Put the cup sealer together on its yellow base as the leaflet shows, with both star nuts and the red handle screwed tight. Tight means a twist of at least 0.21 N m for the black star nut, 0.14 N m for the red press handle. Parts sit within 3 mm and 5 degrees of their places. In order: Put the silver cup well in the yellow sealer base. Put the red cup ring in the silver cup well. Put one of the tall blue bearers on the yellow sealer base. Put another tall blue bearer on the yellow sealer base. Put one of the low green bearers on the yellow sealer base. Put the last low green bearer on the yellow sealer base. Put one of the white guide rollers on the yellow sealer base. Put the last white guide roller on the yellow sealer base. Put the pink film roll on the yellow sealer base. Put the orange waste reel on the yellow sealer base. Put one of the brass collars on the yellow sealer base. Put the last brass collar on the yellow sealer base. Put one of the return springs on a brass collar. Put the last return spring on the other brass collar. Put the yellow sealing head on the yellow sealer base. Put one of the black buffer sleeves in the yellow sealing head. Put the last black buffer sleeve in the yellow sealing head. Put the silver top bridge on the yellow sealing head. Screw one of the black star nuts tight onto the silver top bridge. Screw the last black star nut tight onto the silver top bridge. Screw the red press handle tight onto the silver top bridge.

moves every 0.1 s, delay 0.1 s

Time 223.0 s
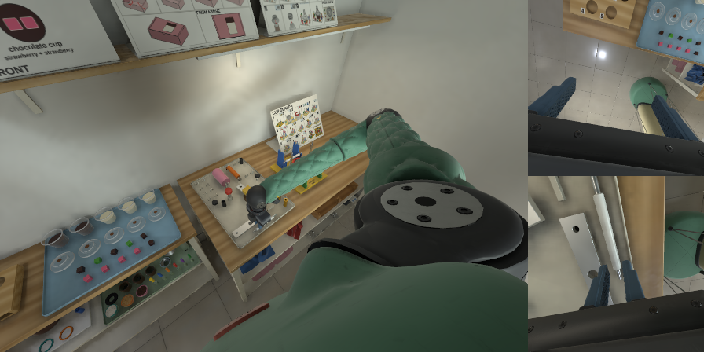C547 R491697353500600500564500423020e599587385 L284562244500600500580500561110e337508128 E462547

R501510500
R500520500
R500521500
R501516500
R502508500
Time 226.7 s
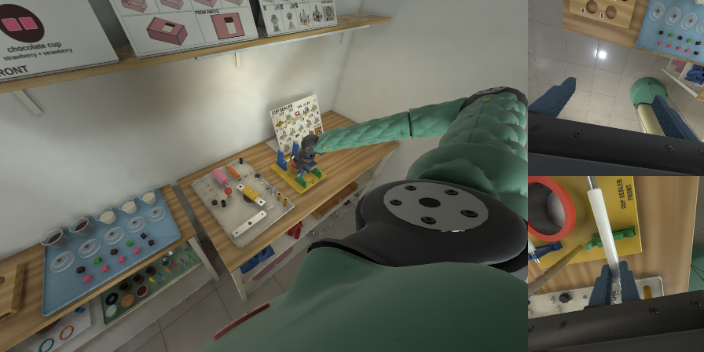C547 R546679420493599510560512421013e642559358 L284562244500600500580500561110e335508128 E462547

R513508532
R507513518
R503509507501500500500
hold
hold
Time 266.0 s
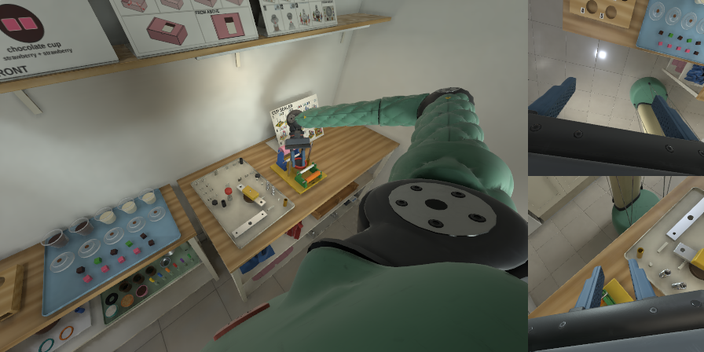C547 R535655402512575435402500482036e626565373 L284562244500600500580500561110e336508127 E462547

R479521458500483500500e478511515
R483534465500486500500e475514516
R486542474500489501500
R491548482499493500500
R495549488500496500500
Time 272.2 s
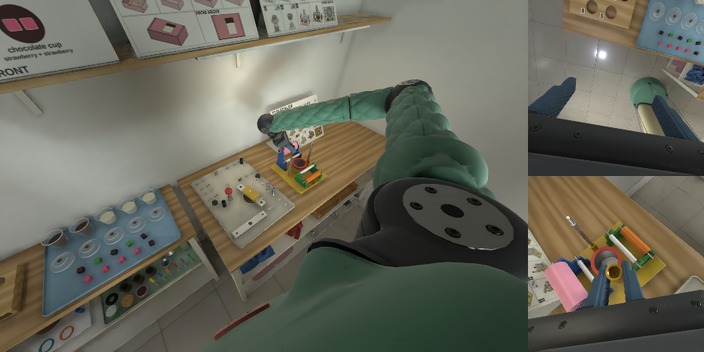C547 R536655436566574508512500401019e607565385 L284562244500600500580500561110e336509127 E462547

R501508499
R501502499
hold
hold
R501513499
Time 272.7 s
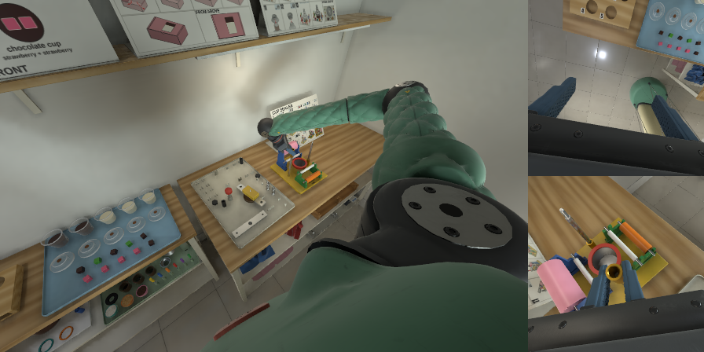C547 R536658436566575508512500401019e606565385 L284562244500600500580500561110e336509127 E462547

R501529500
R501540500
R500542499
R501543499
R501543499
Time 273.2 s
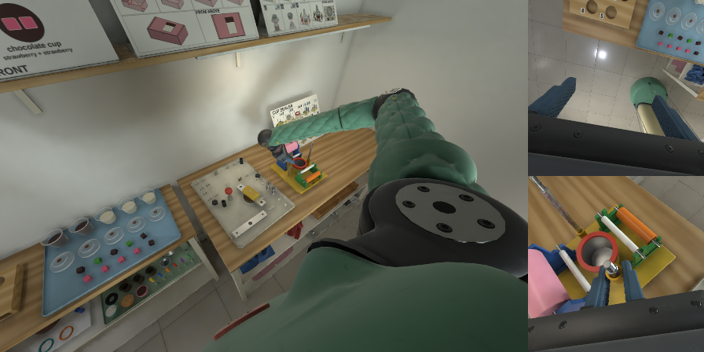C547 R536676436566574508512500401019e602571387 L284562244500600500580500561110e336509127 E462547

R502541499e479518506
R501538499e478517506
R501529500
R501520499
R501510500
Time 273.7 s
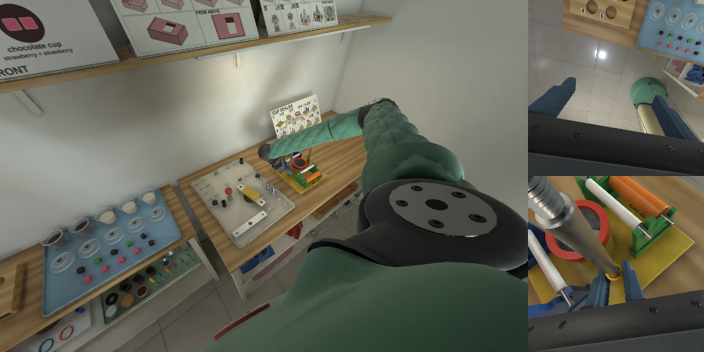C547 R536696436566574508512500401019e594580389 L284562243500600500580500561110e336509127 E462547

hold
hold
hold
R501500499500500500516
hold
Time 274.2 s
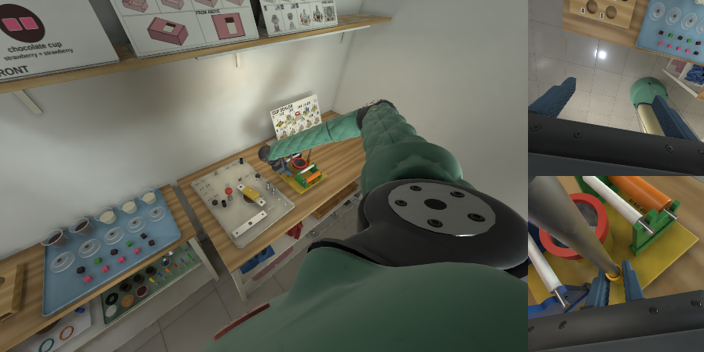C547 R536697436566574508512500401019e593581389 L284562244500600500580500561110e336509127 E462547

hold
hold
R499497500
R492488498500500501500
R483480496500500502500
R477479490499500508500
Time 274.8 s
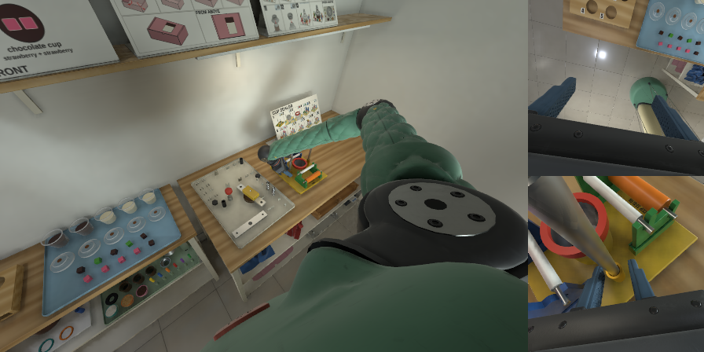C547 R535696436566575508512500401035e593581389 L284562243500600500580500561110e336509127 E462547

R475484484498499514500
R475487480498498517500
R475489478497498518500
R476489479497499519500
R476490480497499519500
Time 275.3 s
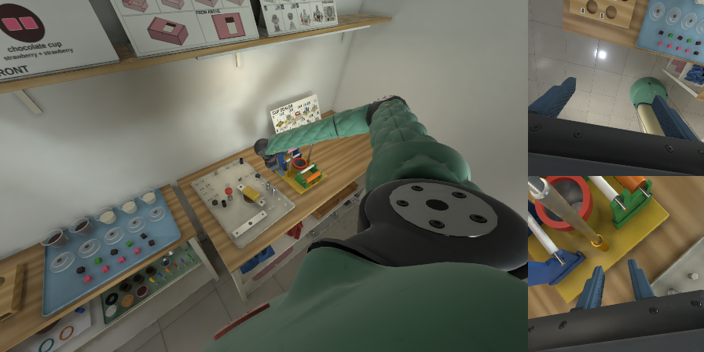C547 R521688428547588507515500401035e600576387 L284562243500600500580500561110e336509127 E462547

R475490480497499519500
R474491479496498519500e511496495
R475494479496498519500e511496495
R477497480497498518500
R483503484497499514500
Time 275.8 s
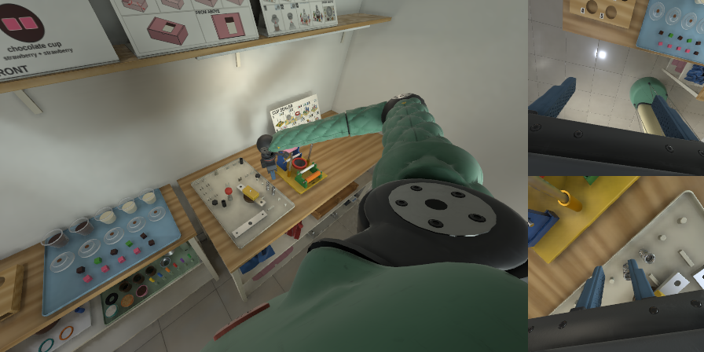C547 R507683417515599503517500402035e609573383 L284562244500600500580500561110e336509127 E462547

R488509489498500510500
R495508494499500505500
hold
hold
hold
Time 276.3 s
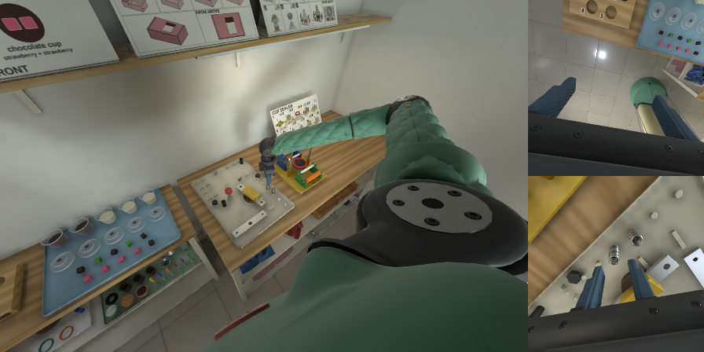C547 R502686412500600500518500402035e611574381 L284562244500600500580500561110e336508127 E462547

hold
hold
R502509501
R502519503
R502521502
R500516501
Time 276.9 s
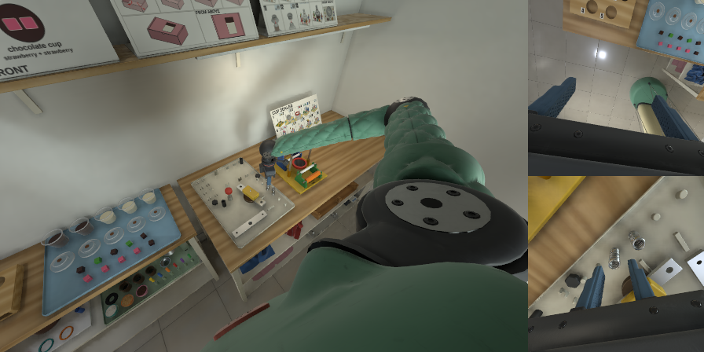C547 R502690413500600500518500402035e610576382 L284562244500600500580500561110e336509127 E462547

R501509500
hold
hold
hold
R501498500500500500465
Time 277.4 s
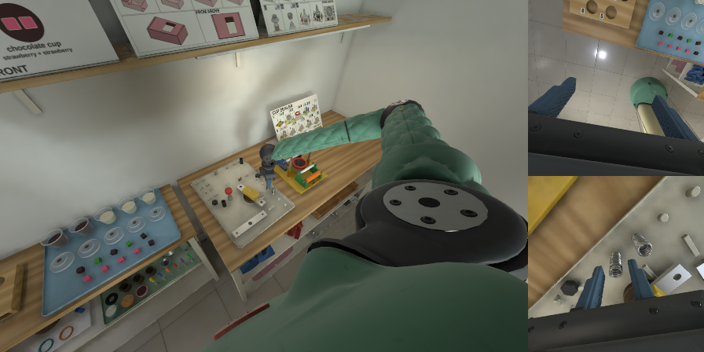C547 R502695413500600500518500402035e609578382 L284562244500600500580500561110e336509127 E462547

R501499500
hold
hold
hold
hold
R501497499
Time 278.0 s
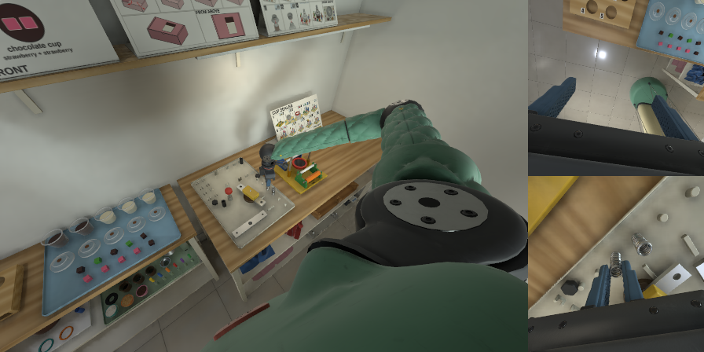C547 R502694413500600500518500402018e609578382 L284562244500600500580500561110e336509127 E462547

R501486499
R501472500
R502458501e507484499
R502449502e509482498
R503446504e510483497
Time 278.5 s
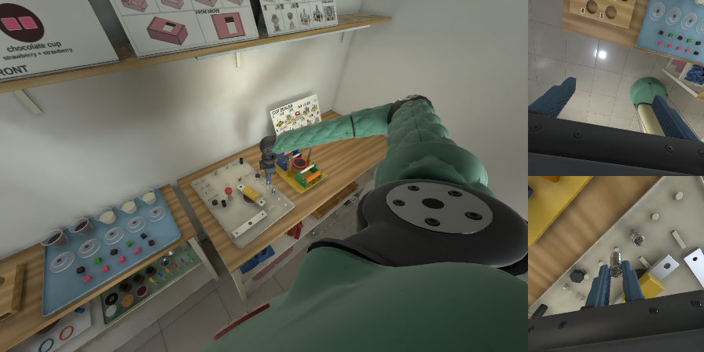C547 R502681413500600500518500402018e612574381 L284562244500600500580500561110e336509127 E462547

R505446507e509484497
R510448516
R516455525499501500500
R525469532
R532480537500501500500
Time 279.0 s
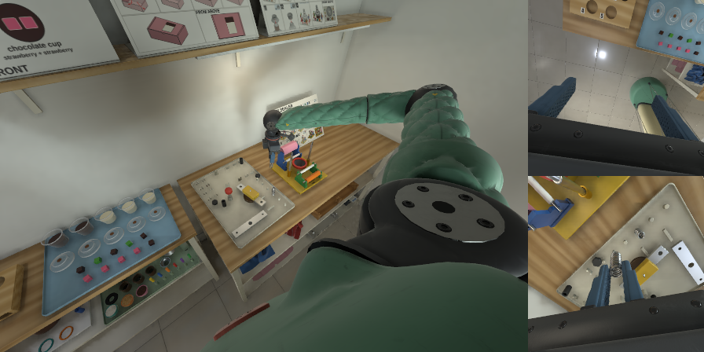C547 R509655424500600499517499402018e621563377 L284562244500600500580500561110e336508127 E462547

R538485538501501500500
R540486536501501500500
R543485534500502500500
R543485531
R546485531
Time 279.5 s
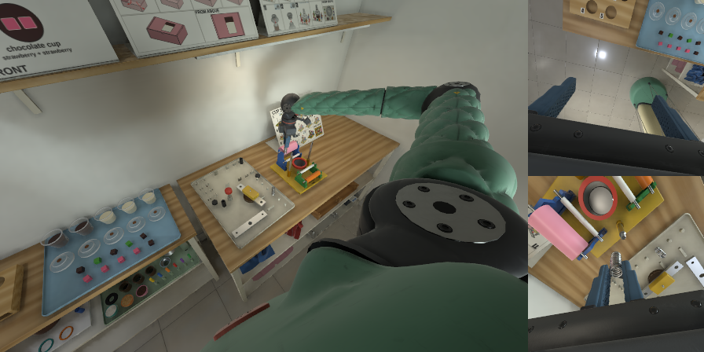C547 R528648441500600499515499401018e628561372 L284562244500600500580500561110e336509127 E462547

R545485529501501500500e508493494
R547484527501502500500
R548484525
R549488519500501499500
R547493514500501499500
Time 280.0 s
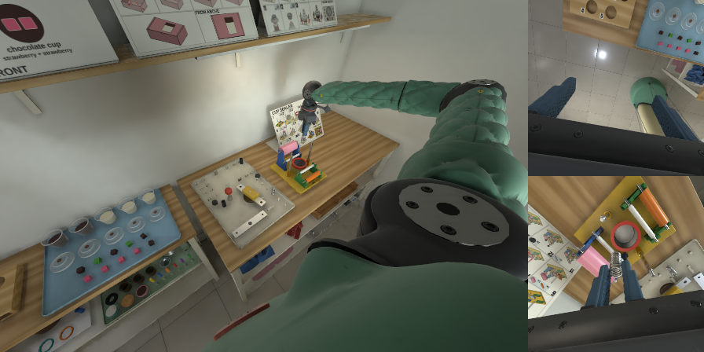C547 R552641456499600500513500401018e635557365 L284562244500600500580500561110e336509127 E462547

R535503508
R521511504
R508510501
hold
hold
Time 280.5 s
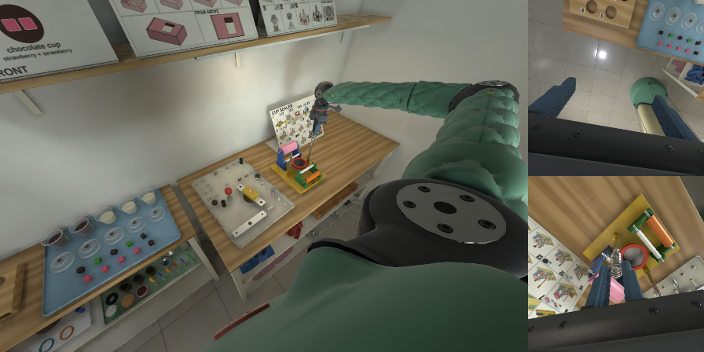C547 R565644460500600500512500401018e638557361 L284562244500600500580500561110e335508127 E462547

hold
hold
hold
R500498498
R499497497
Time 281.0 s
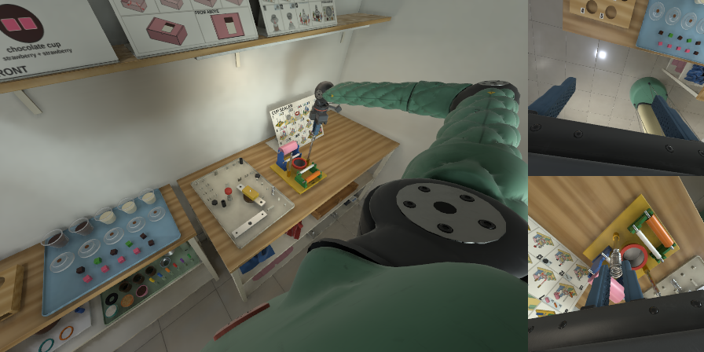C547 R565644459500600500512500401018e639556361 L284562244500600500580500561110e335508127 E462547

hold
hold
hold
R501501499
R501505500
R500510499
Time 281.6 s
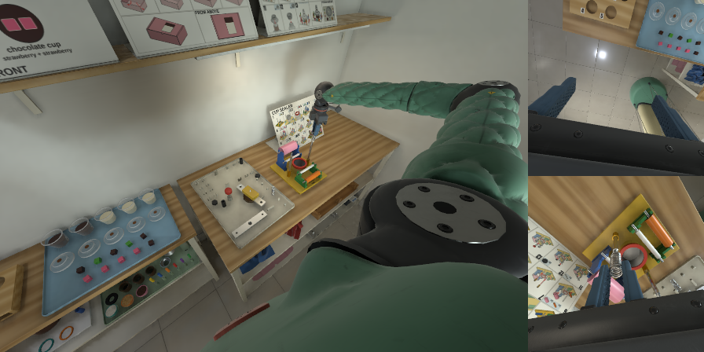C547 R565645459500600500512500401018e639557362 L284562244500600500580500561110e335508127 E462547

R500514499
R500516499
R500514499
R500508498
hold
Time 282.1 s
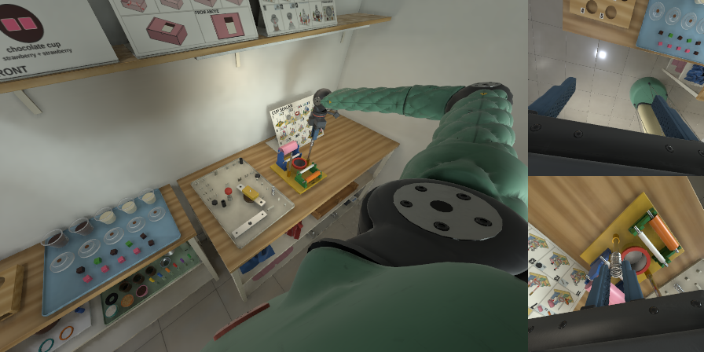C547 R565652459500600500512500401018e637558363 L284562244500600500580500561110e335508127 E462547

hold
hold
R500511499
R500526499
R500536499
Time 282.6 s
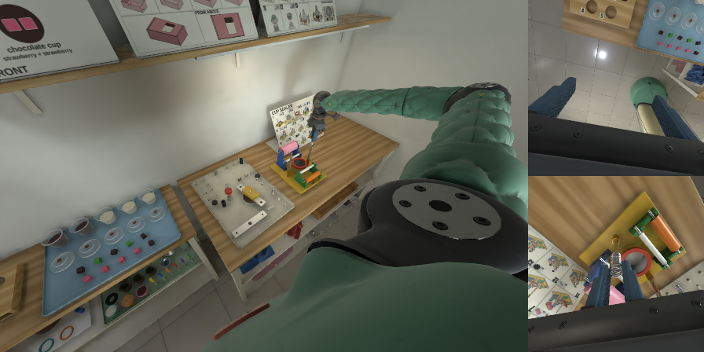C547 R565656459500600500512500401018e637558363 L284562244500600500580500561110e335508128 E462547

R500537499
R500536499e486508512
R501532499
R500524499
R501517498
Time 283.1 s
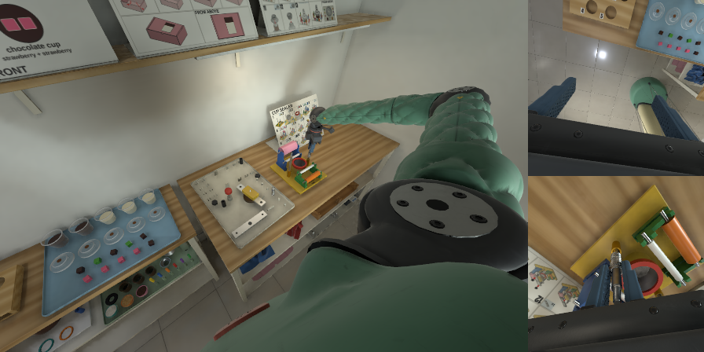C547 R565675459500600499513499401018e632562367 L284562244500600500580500561110e336508127 E462547

R501507498
hold
hold
hold
R501500499500500500517
hold
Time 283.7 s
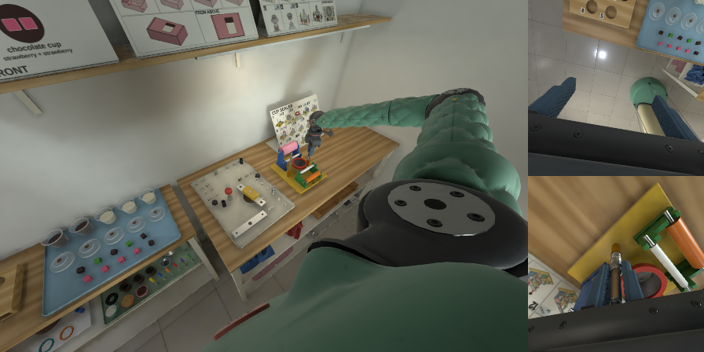C547 R565679459500600500512500401018e631564369 L284562244500600500580500561110e336509127 E462547

R500499499
hold
R500495499
R500482498
R500467498
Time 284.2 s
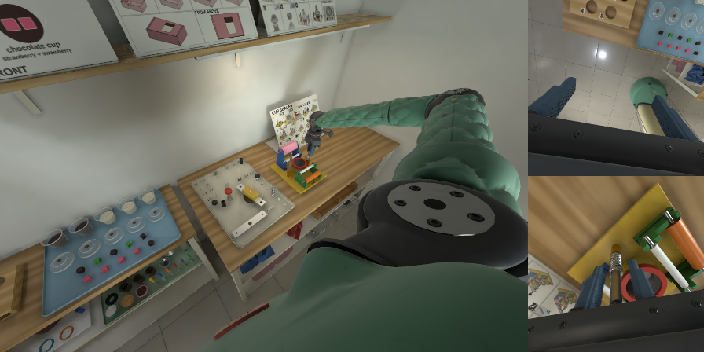C547 R565678459500600500512500401035e631563368 L284562244500600500580500561110e336508127 E462547

R500453497
R498446495
R496444489
R492449482
R487471470
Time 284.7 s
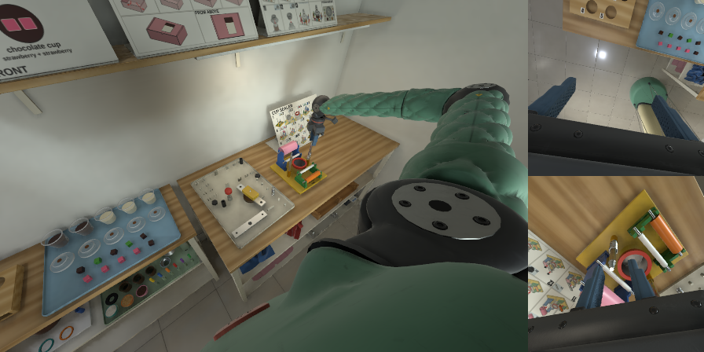C547 R564656457500600500513500401035e638558362 L284562244500600500580500561110e335509127 E462547

R480495460499499500500
R474512455
R470519456500498500500
R469522459
R467522461
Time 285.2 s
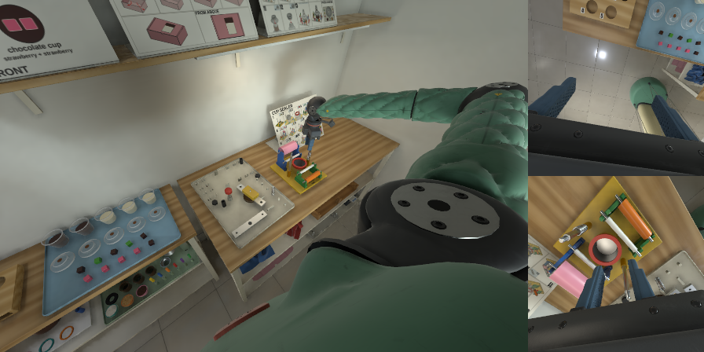C547 R552653438500600500514500401035e642556358 L284562244500600500580500561110e335508128 E462547

R465523462499499501500
R465522463
R464522464500499500500e482510518
R462523465500498500500e477512521
R460522468e474512523
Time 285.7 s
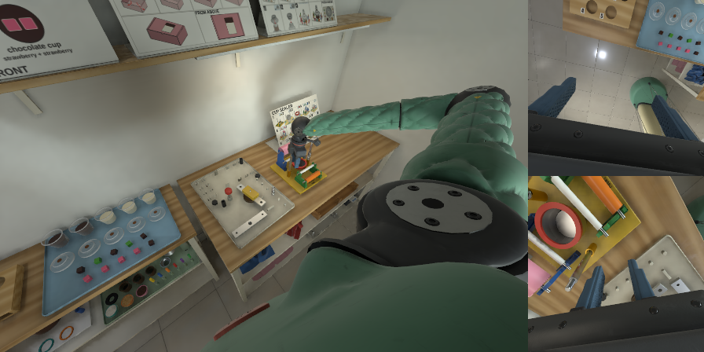C547 R532667417500600500516500401035e634561366 L284562244500600500580500561110e335508128 E462547

R459523470e471515524
R458524475500499500500
R462527481
R473526489
R486523494
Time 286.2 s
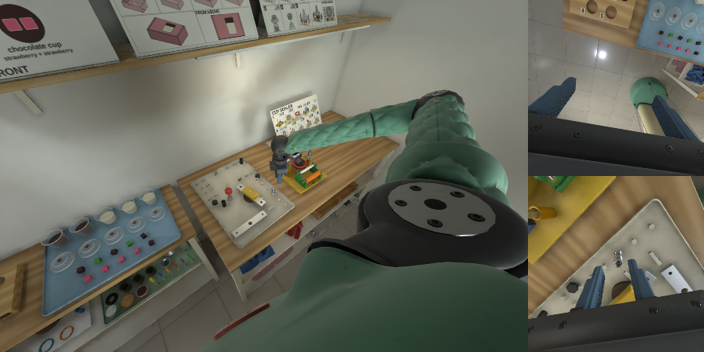C547 R513679405500600500518500402035e623568375 L284562244500600500580500561110e336508128 E462547

R496512497
R501503498
hold
hold
hold
